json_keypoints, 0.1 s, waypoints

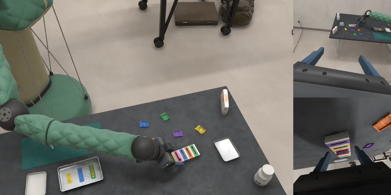R 1047 -369 32, 45 48 -75, -72 69 0, 75. L 734 314 322, 54 -64 -54, -81 -58 -13, 110. Camera 1169 -923 1135, -25 56 -79, 91 41 0
{"right": {"points": [992.1, -426.4, 122.6, 1081.0, -402.2, 32.3, 1012.3, -336.5, 32.3]}, "left": {"points": [668.8, 391.6, 387.2, 681.5, 277.0, 314.3, 786.5, 351.8, 330.6]}}

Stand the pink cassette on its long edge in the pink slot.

{"right": {"points": [990.9, -427.7, 135.3, 1079.1, -404.2, 44.1, 1010.6, -338.3, 44.3]}, "left": {"points": [668.6, 391.0, 387.3, 681.4, 276.3, 314.3, 786.3, 351.2, 330.8]}}
